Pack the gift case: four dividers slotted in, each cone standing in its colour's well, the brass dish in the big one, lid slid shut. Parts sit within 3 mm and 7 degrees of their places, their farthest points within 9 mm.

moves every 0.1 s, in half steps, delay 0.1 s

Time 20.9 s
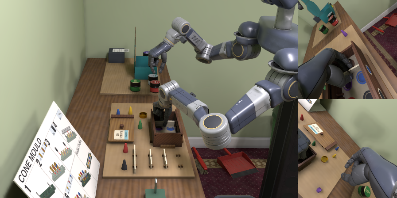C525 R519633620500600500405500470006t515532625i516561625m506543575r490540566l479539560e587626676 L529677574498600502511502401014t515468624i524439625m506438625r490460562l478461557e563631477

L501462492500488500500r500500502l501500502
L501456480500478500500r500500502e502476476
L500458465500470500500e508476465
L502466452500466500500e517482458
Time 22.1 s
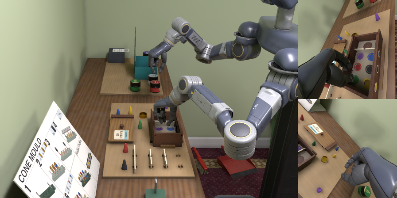C525 R519633620500600500405500470006t515532625i516561625m506543575r490540566l479539560e587626676 L528661546498600501570502429014t515468624i524439625m506438625r490460566l479461560e576625456

L500498437498464500500
L500498437500464500500
L500500437500464500500e536504478
L500502437498464498500e532500479
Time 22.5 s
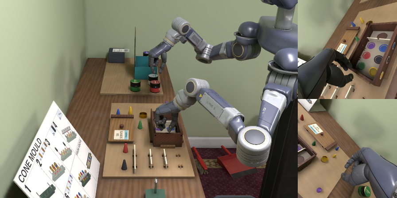C525 R519633620500600500405500470006t515532625i516561625m506543575r490540566l479539560e587626676 L527661532498600501587502451014t515468624i524439625m506438625r490460566l479461560e584627450

L498504437498464498500e529502485
L498508439500464500500
L500516441500462500500
L501526445500462500500
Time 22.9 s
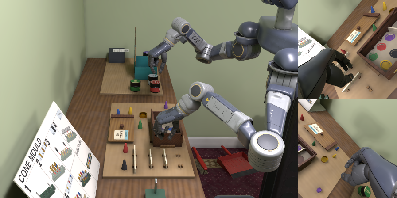C525 R519633620500600500405500470006t515532625i516561625m506543575r490540566l479539560e587626676 L527663518499600500597501477014t515468624i524439625m506438625r490460566l479461560e592628446

L499532455500466500500
L501536470498472498500
L501532484498480500500e503514507
L501526494498488500500e501510504
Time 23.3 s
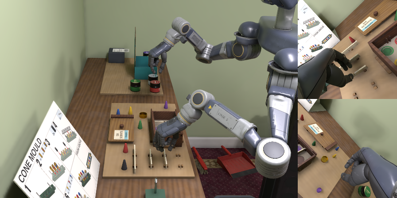C525 R519633620500600500405500470006t515532625i516561625m506543575r490540566l479539560e587626676 L527670510500600500600500501014t515468624i524439625m506438625r490460566l479461560e598633446

L502516498e501508504
L502506500e500504502
Le498500500
L502500500
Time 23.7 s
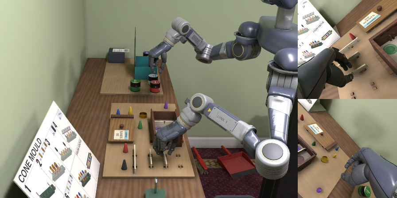C525 R519633620500600500405500470006t515532625i516561625m506543575r490540566l479539560e587626676 L527673509500600500600500504014t515468624i524439625m506438625r490460566l479461560e598635447

hold
L502504500
L502514500502500500500
L502520500
L502520500
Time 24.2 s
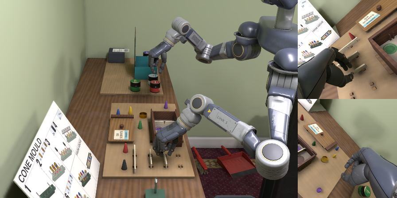C525 R519633620500600500405500470006t515532625i516561625m506543575r490540566l479539560e587626676 L527675510500600500600500504014t515468624i524439625m506438625r490460566l479461560e599636447

L500516500
L502510500
L502504500
hold
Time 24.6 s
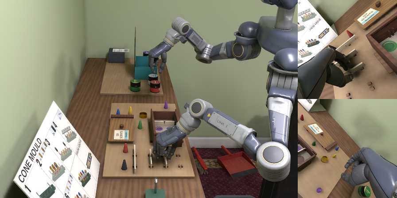C525 R519633620500600500405500470006t515532625i516561625m506543575r490540566l479539560e587626676 L527678510500600500600500504014t515468624i524439625m506438625r490460566l479461560e600638448

hold
Lt500496500i500504500m500504500
Lt500495500i500505500m500505500
L502500500i500505500m500505500
Lt500495500i500505500m500505500
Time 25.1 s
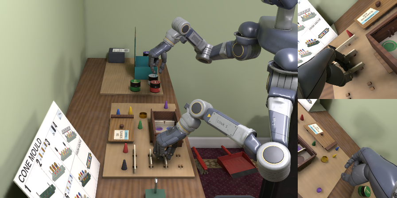C525 R519633620500600500405500470006t515532625i516561625m506543575r490540566l479539560e587626676 L527678510500600501600500504008t515465624i524442625m506441625r490460566l479461560e600638448

Lt500496500i500505500m500505500
Lt500496500i500505500m500505500
Lt501497499i499502499m500501499
Lt501492497i499503498m500502498r500500498l500499498
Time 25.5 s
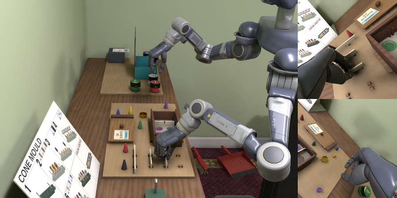C525 R519633620500600500405500470006t515532625i516561625m506543575r490540566l479539560e587626676 L526678510500600501600500504001t515462625i524446626m506446626r490460566l479461560e600638448

Lt501488495i498504497m500504497r500500497l500500497
Ll501500497
L502496500i499506498m499505497r500500497l501500497
L502482500t501490497r500500497
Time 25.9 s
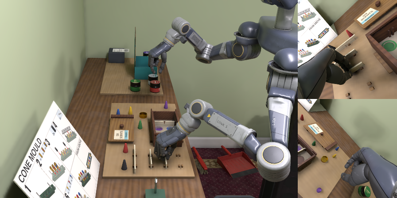C525 R519633620500600500405500470006t515532625i516561625m506543575r490540566l479539560e587626676 L527679510500600500600500504000t515460624i523446625m507446625r490460563l479461557e600638448

L502466500500504502500l500500498e489478492
L501454504500516502500m500505498r500500497l500500498
L502446511500528500500
L505444521502534500500r500499497l500499498
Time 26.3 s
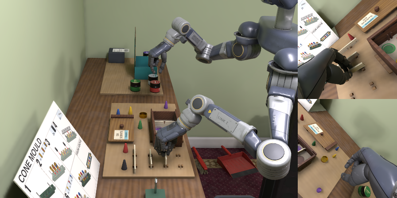C525 R519633620500600500405500470006t515532625i516561625m506543575r490540566l479539560e587626676 L526672510499600500600501499000t515461624i524446625m506446625r490460560l479461554e599634446

L505448533502536502500
L503458545502536502500
L503466555502538500500r499499499l500499499
L504476560502538500500e462478510
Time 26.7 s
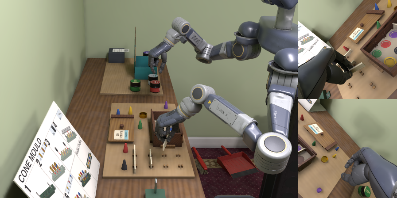C525 R519633620500600500405500470006t515532625i516561625m506543575r490540566l479539560e587626676 L527662517499600501596502473000t515461624i524446625m507446625r491459557l479460552e595627445

L506484562502536502500e459478515
L506490562502536502500r500499499l500499499e460488520
L505494564502536500500
L505498564502536500500
